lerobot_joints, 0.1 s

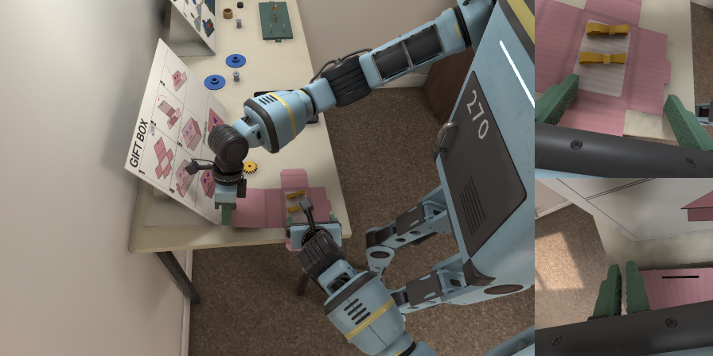R joints 62 1 -55 50 57 -71 30, 554 12 827, 6 38 -92, 8 -92 -38, 7. L joints 30 26 -53 100 62 -57 -40, 340 -7 801, 1 -71 -70, -99 -9 8, 98. Torso joints 508. Base. Camera 434 380 1574, 3 -55 -83, -100 -6 1
{"right_j1.pos": 62.2, "right_j2.pos": 1.4, "right_j3.pos": -54.6, "right_j4.pos": 49.5, "right_j5.pos": 57.4, "right_j6.pos": -70.8, "right_j7.pos": 29.8, "right_grip.pos": 7, "left_j1.pos": 30.0, "left_j2.pos": 25.5, "left_j3.pos": -53.3, "left_j4.pos": 99.8, "left_j5.pos": 62.4, "left_j6.pos": -56.9, "left_j7.pos": -40.1, "left_grip.pos": 89, "t1.pos": 507.9, "forward.pos": 0.0, "left.pos": 0.0, "turn_left.pos": 0.0}

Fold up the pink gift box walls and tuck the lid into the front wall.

{"right_j1.pos": 62.2, "right_j2.pos": -0.6, "right_j3.pos": -54.4, "right_j4.pos": 43.7, "right_j5.pos": 57.4, "right_j6.pos": -68.0, "right_j7.pos": 26.5, "right_grip.pos": 8, "left_j1.pos": 29.2, "left_j2.pos": 26.1, "left_j3.pos": -53.6, "left_j4.pos": 102.0, "left_j5.pos": 59.5, "left_j6.pos": -56.5, "left_j7.pos": -38.2, "left_grip.pos": 97, "t1.pos": 508.0, "forward.pos": 0.1, "left.pos": -0.1, "turn_left.pos": 0.0}
